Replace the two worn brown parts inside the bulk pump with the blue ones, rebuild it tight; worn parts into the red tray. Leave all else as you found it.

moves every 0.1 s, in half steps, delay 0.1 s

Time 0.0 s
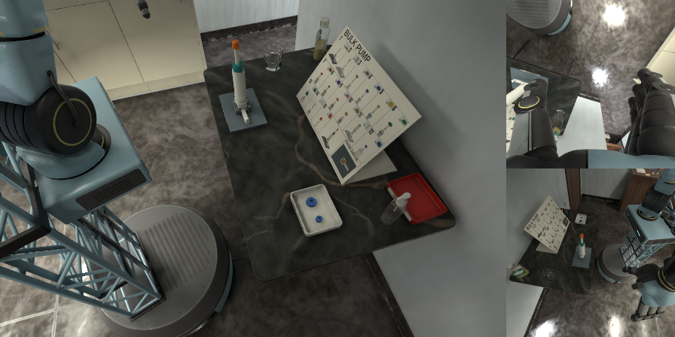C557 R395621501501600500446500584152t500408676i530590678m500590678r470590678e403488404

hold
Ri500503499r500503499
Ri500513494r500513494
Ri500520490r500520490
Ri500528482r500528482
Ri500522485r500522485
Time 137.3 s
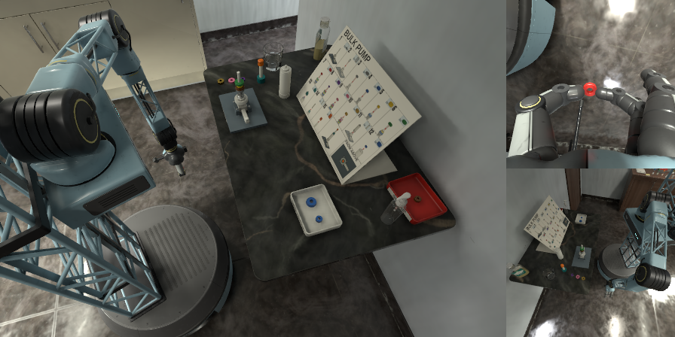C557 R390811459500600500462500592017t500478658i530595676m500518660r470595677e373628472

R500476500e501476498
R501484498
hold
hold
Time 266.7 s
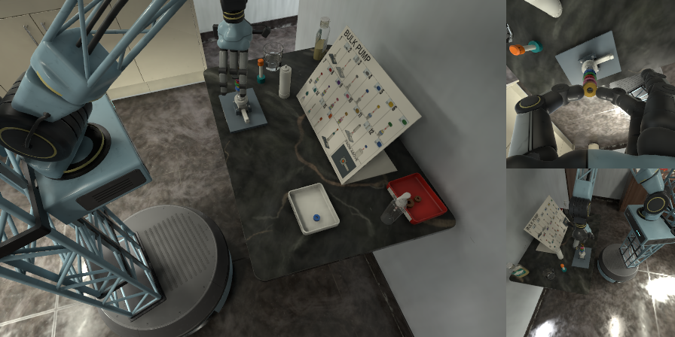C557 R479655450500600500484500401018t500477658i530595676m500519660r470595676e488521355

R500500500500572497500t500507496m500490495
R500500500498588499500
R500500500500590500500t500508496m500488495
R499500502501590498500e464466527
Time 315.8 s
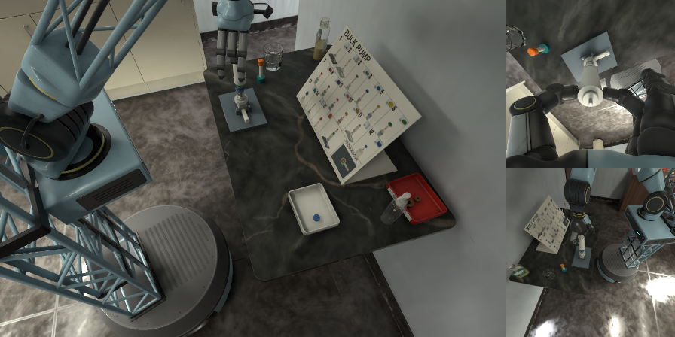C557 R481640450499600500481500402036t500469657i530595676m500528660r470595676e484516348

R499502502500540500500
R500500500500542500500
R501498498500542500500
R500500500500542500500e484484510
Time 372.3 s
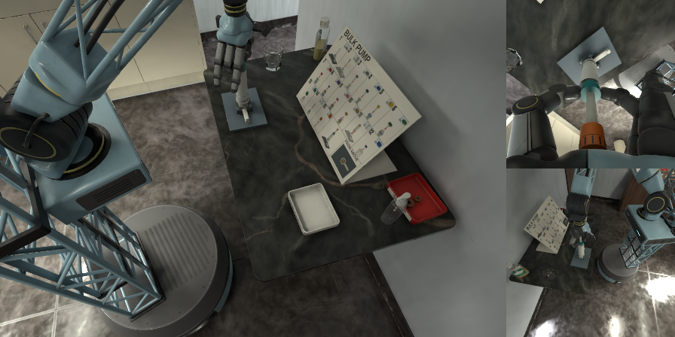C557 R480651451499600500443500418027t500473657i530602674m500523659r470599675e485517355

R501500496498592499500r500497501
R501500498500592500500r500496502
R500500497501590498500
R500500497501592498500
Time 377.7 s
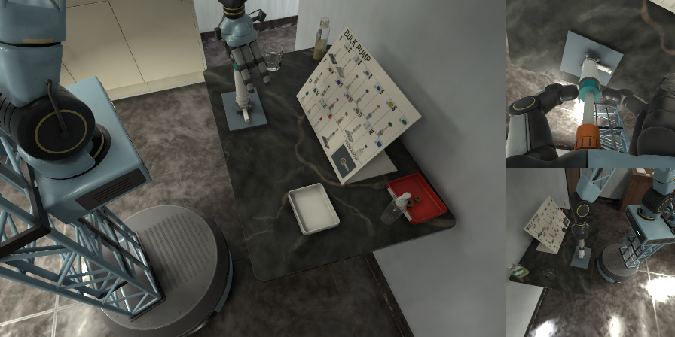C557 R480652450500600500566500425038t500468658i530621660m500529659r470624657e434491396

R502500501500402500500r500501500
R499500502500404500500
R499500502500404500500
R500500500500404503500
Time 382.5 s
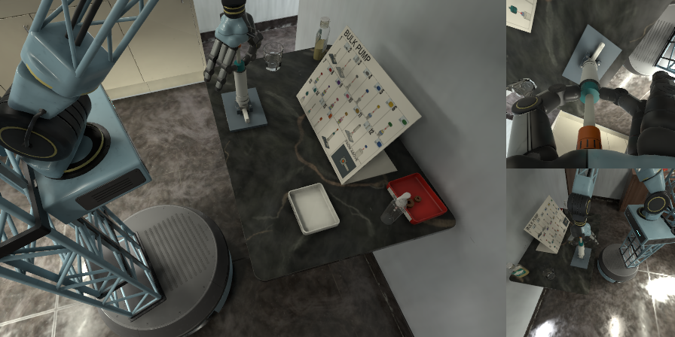C557 R480652450500600500415500448026t500473657i530607670m500522659r470608670e479511359

R499498504498592499500i500495503r500498501
R499498504498594499500r500497501
R499498504501596498500i500498501r500502499e458470530
R502498504501596498500i500499500
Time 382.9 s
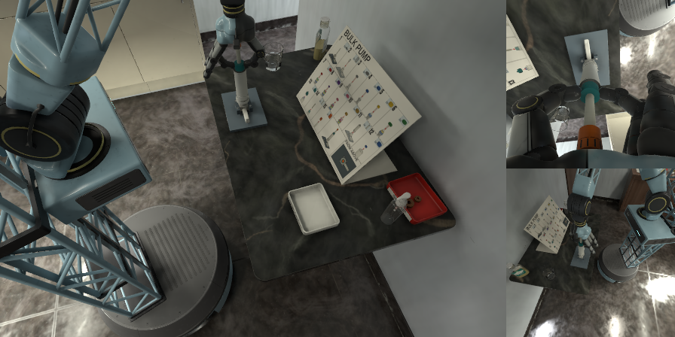C557 R480652450500600500401500517026t500473657i530602673m500522659r470601675e470504366

R502498504498596499500i500499500m500474485
R502498504498596499500i500497501
R502498504500594500500i500496502
R503498503500594500500i500496502
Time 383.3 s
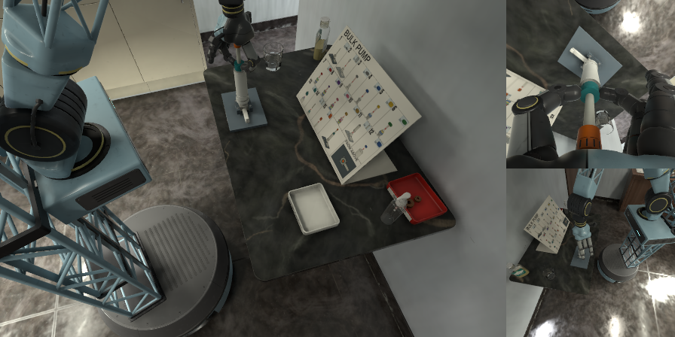C557 R479652451500600500439500579026t500473657i530600674m500522659r470606672e461499374

R503498503498596499500i500496502
R503498503498598499500e467486529
R504498501500598500500
R503498500500600500500
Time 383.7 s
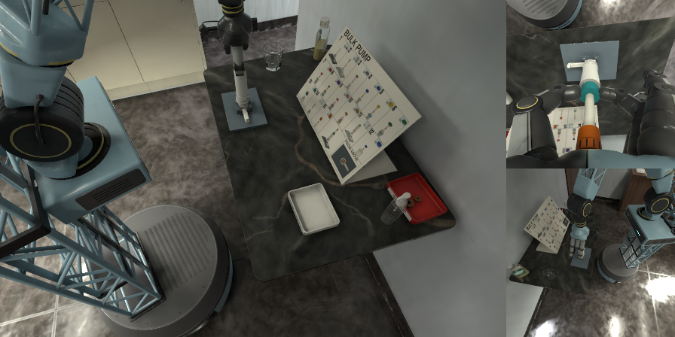C557 R479652451500600500518500598026t500473658i530596676m500522659r470606672e453495380

R504498498498600499500t500516492i500498500
R503498497498600499500
R504498495500600500500
R502498494500600500500
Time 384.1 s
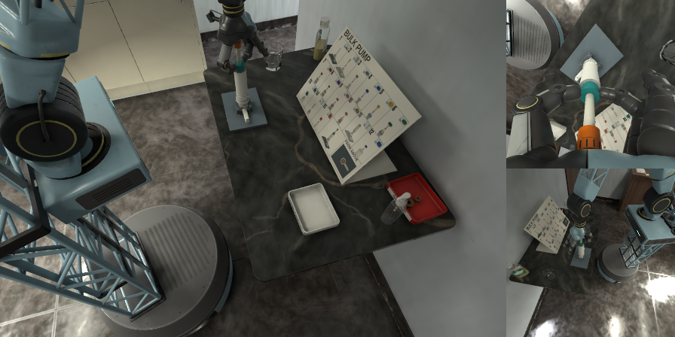C557 R480653451500600500575500566026t500473658i530594676m500522659r470606672e445493387

R502498494500600500500
R501498493500602500500
R499498492500602500500e476496516
R499500492499600502500
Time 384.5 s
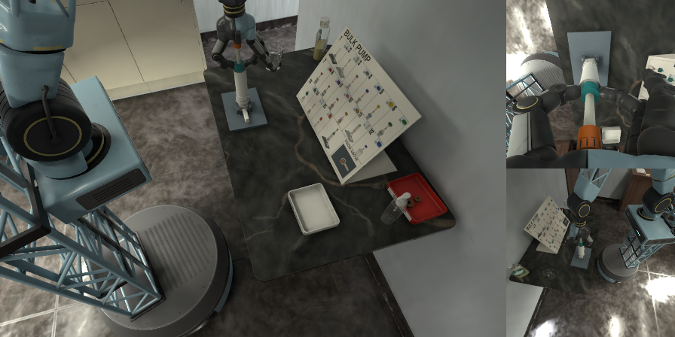C557 R480653451500600500600500494026t500473658i530594676m500522659r470606672e439492392

R499500492500598503500
R497498492500596500500
R497498492500580500500
R495500493500558500500
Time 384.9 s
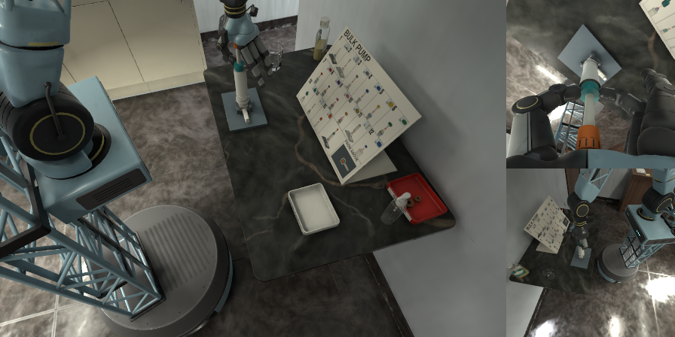C557 R481653450500600500570500428026t500473658i530594676m500522659r470606672e434492396

R495498493500544500500
R495498493500540500500
R495500493500540500500
R494498495500540500500
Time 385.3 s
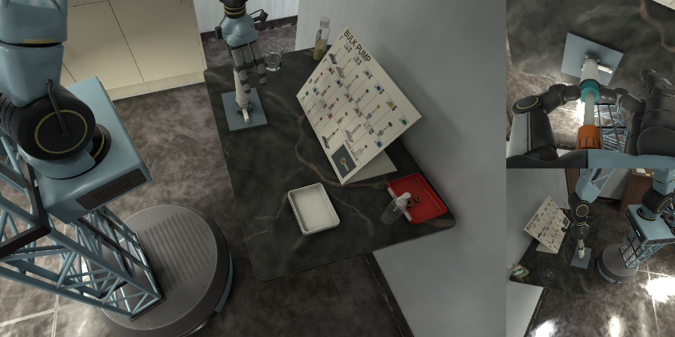C557 R481653450500600500536500407026t500473658i530594676m500522659r470606672e431492399

R494498495500540500500
R494500495500540500500
R494500495500540500500
R494498495500540500500
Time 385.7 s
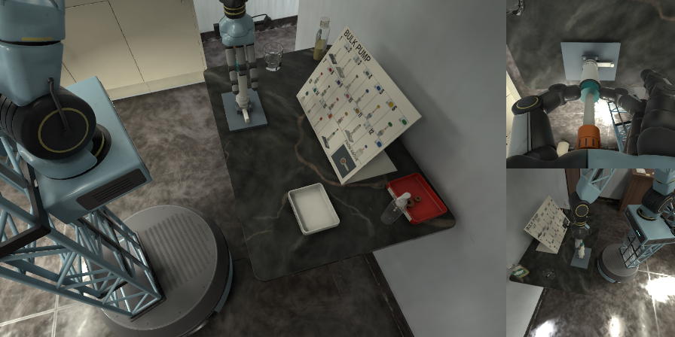C557 R481653450500600500509500400026t500473658i530594676m500522659r470606672e428492401

R493498496499540502500
R493500496499540502500
R494500498500540500500
R494498498500540500500
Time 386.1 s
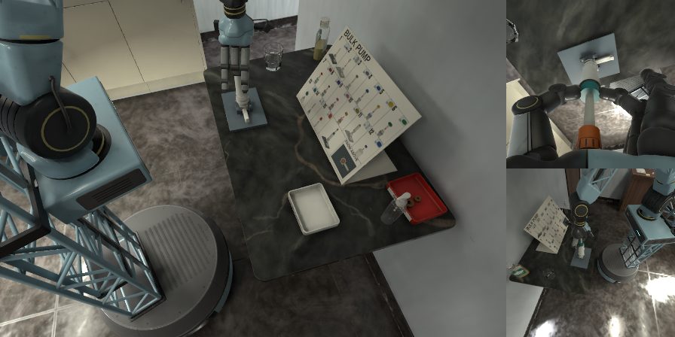C557 R481653450500600500479500402026t500473658i530594676m500522659r470606672e425492404

R493500496500534500500
R494500498500524500500
R500500500500492500500
hold
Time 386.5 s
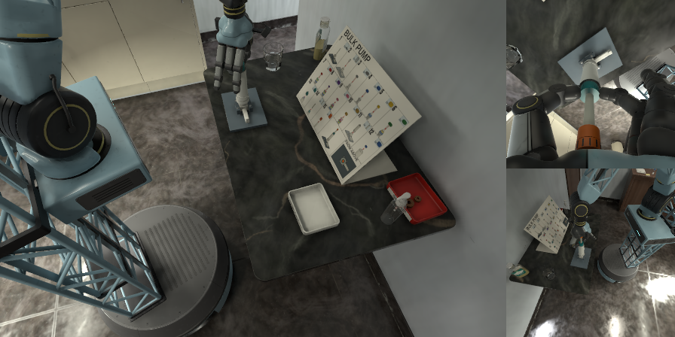C557 R481653449500600500461500408026t500473658i530594676m500522659r470606672e424492405

hold
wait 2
Rt500510495m500483492r500501499
Rt500502499m500497499r500501500
Rt500499500m500500501
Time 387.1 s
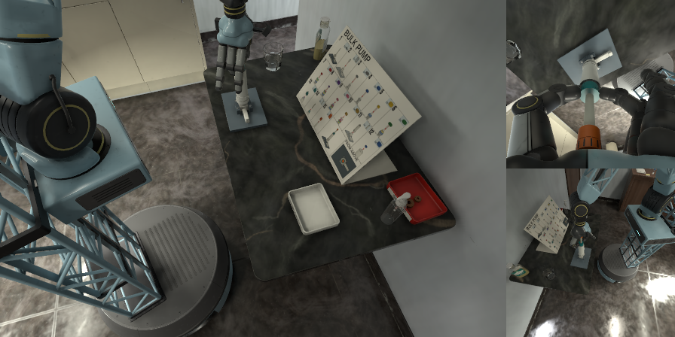C557 R481653449500600500467500406026t500473658i530594676m500522660r470605672e425492405

Rm500501500r500501499
R497500500t500499500
Rm500501500r500499501
Rt500496500i500502499m500504500
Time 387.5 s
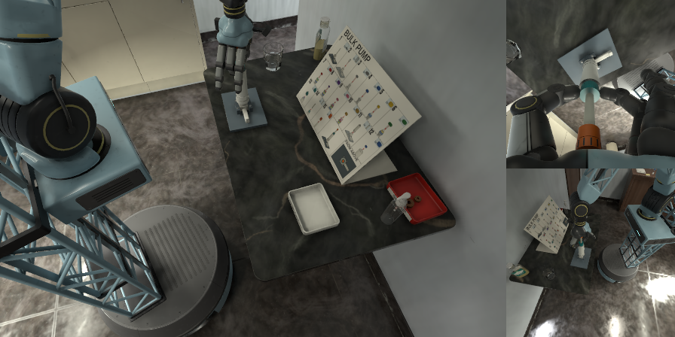C557 R481653450500600500466500406030t500471658i530594676m500524660r470606671e424492404

Rt500492501i500514493m500509500r500509494
Rt500490500i500520489m500510500
Rt500494500m500506500r500515489
Rt500499500i500515490r500510492
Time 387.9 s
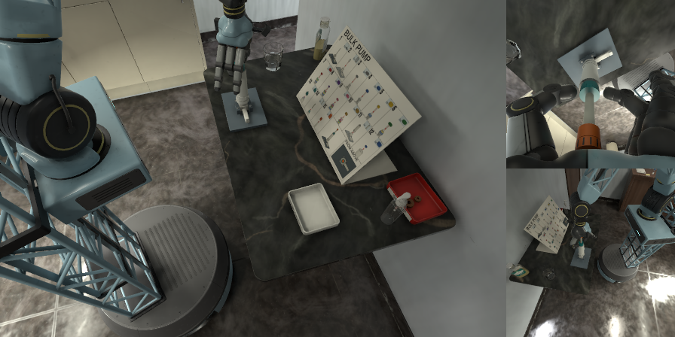C557 R480653450500600500466500406047t500463658i530612667m500533660r470615666e424492404

Rt500501500i500512491r500509492
Ri500509493r500505496
Rr500505496
Ri500503498r500505496
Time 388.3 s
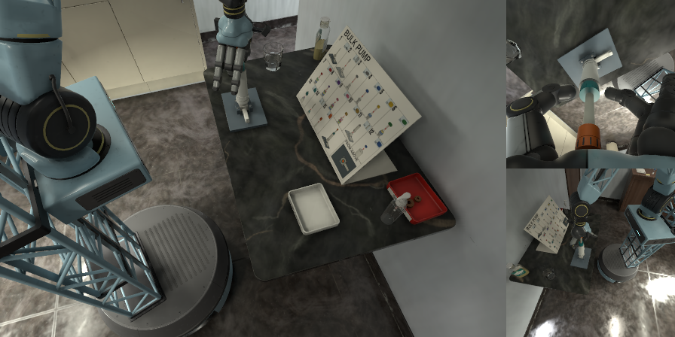C557 R480653450500600500466500406047t500464658i530623658m500534660r470621660e424492404

hold
Rr500502498
R501494498
R501478498
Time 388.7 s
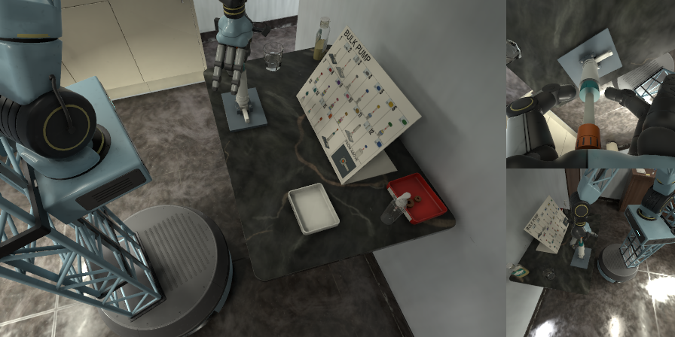C557 R481652449500600500466500406047t500464658i530623658m500534660r470624657e424492404

R500454500i500502498
R497422500502500501500
R498400499
R500388497
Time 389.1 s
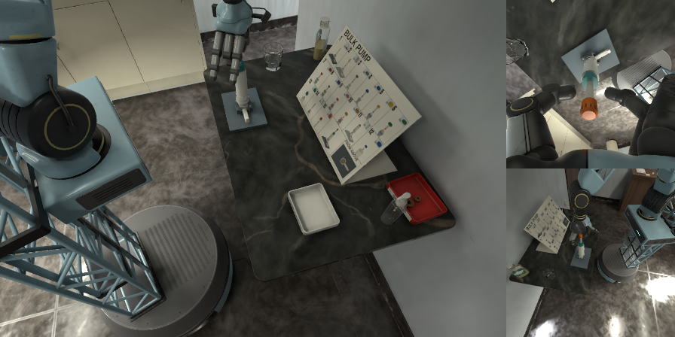C557 R481637449500600501466501406047t500464658i530623659m500534660r470624657e418486395

R495390496499490502500t500497504m500503504
R488406487499466502500t500493509m500507509
R478428476500442500500t500492512m500506511
R469448468500426500500t500489514m500510514
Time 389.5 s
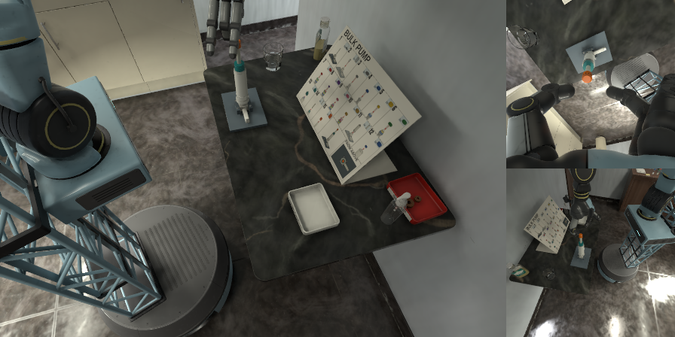C557 R478616447500600501490501401059t500458666i530623659m500540668r470624657e410480380

R465460464498416499500t500489510m500511510
R466464463498414499500
R468468464499420502500
R477476475499440502500
